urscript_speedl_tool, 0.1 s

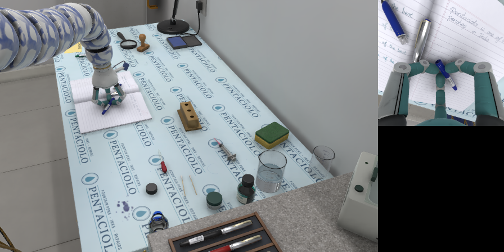R -280 710 1038, 2 100 7, 25 7 -97, 11, tips 0 -12 132, 14 8 132, -11 5 131. Camera 723, 0 62 79, 100 0 0

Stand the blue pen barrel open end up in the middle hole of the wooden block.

speedl(in_tool([0.000, 0.000, 0.000, 0.00, 0.00, 0.00]), a=5)
rq_move(255)
set_thumb([0.000, 0.000, 0.000])
set_index([0.000, 0.000, 0.000])
set_middle([0.000, 0.000, 0.000])
